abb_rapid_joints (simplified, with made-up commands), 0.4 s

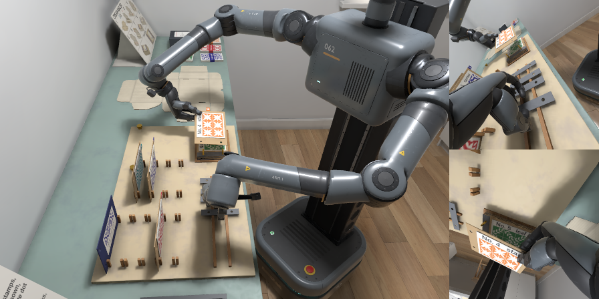R joints 26 82 -43 85 121 -100 59, 373 -396 118, -63 76 -14, 1 -17 -98, 0, tips 17 39 123, 24 54 125, 6 54 124, -14 43 56. L joints 55 25 -59 75 92 -70 -65, 537 -41 35, 0 0 -100, 38 92 0, 13, tips 17 -26 108, 26 -67 109, 6 -43 75, -13 -40 66. Torso joints 638. Base. Camera 924 459 814, -48 -59 -65, -80 60 3
T_ROB_R: MoveAbsJ [26.0,81.8,-43.0,85.5,120.5,-100.2,58.8], v10, fine, tool0;
T_ROB_R: g_MoveTo 0.0;
T_ROB_R: Set_thumb [17.1,39.4,123.4];
T_ROB_R: Set_index [24.1,54.2,125.3];
T_ROB_R: Set_middle [5.6,54.5,123.9];
T_ROB_R: Set_ring [-13.6,42.9,56.2];
T_ROB_L: MoveAbsJ [54.6,24.6,-58.9,74.9,92.3,-69.6,-65.5], v10, fine, tool0;
T_ROB_L: g_MoveTo 12.5;
T_ROB_L: Set_thumb [17.0,-26.1,107.9];
T_ROB_L: Set_index [25.8,-66.8,109.1];
T_ROB_L: Set_middle [5.6,-43.4,75.0];
T_ROB_L: Set_ring [-13.1,-40.1,66.3];
Set_torso [638.4];
Set_base [0.0,0.0,0.0];

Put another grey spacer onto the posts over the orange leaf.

T_ROB_R: MoveAbsJ [26.2,79.1,-44.1,82.8,119.8,-101.8,58.5], v40, fine, tool0;
T_ROB_R: Set_thumb [22.5,67.5,110.3];
T_ROB_R: Set_index [23.1,36.2,117.2];
T_ROB_R: Set_middle [5.6,43.2,117.7];
T_ROB_R: Set_ring [-13.4,42.5,56.5];
T_ROB_L: MoveAbsJ [54.6,24.6,-58.9,74.7,92.3,-69.6,-65.5], v10, fine, tool0;
T_ROB_L: g_MoveTo 13.0;
T_ROB_L: Set_thumb [16.8,-26.3,108.0];
T_ROB_L: Set_index [26.3,-66.8,109.1];
T_ROB_L: Set_middle [5.6,-43.5,75.1];
T_ROB_L: Set_ring [-13.2,-40.1,66.0];
